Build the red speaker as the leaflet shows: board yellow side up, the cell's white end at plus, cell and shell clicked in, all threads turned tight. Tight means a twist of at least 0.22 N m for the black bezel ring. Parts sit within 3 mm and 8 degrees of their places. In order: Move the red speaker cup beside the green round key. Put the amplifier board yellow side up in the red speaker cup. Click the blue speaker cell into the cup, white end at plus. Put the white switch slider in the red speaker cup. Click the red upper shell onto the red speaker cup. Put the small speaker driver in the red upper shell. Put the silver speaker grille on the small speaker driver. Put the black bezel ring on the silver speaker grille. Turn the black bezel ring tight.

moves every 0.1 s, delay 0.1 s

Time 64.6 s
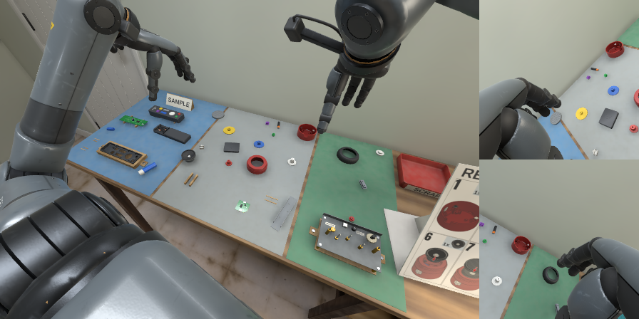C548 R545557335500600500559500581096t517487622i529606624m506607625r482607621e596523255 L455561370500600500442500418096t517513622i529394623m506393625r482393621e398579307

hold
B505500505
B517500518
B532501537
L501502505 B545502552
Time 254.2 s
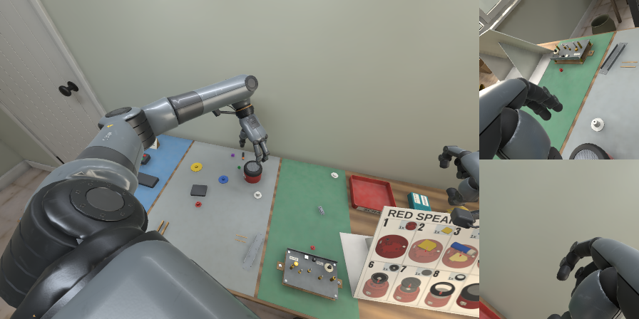C548 R612588315529587540520453586026t517517608i527575609m506544574r487540567e615565187 L509630379500600501437500578088t517505624i528401625m506401625r487460567e436571338

hold
hold
hold
hold
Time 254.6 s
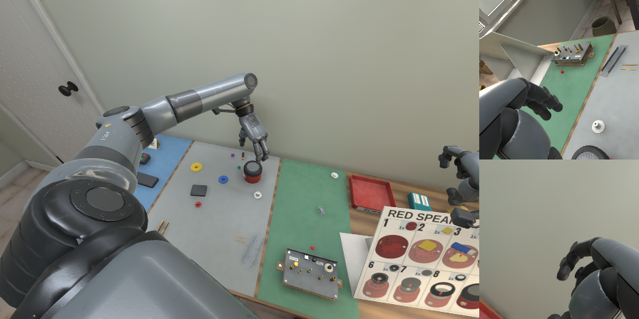C548 R612588315529587540520454586026t517517608i527575609m506544574r487540567e615565187 L508629379500600500437500578088t517505624i528401625m506401625r487460567e435571337

hold
hold
hold
hold
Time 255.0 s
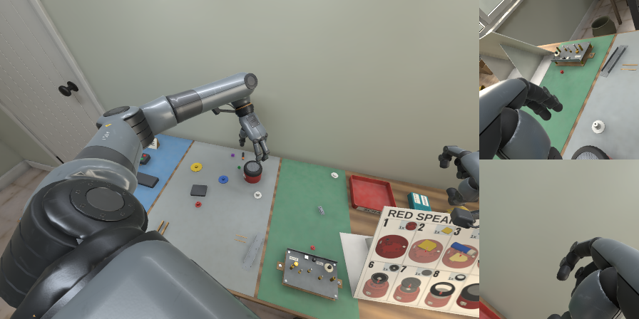C548 R612588315529587540520454586026t517517608i527575609m506544574r487540567e615565187 L508629379500600500437500578088t517505624i528401625m506401625r487460567e435571338

hold
hold
hold
hold
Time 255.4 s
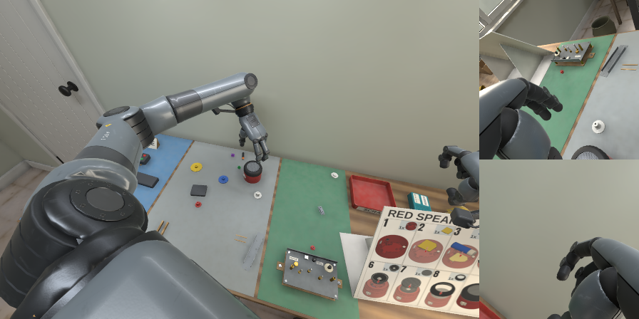C548 R612588315529587540520454586026t517517608i527575609m506544574r487540567e615565187 L508629379500600500437500578088t517505624i528401625m506401625r487460567e435571338

done
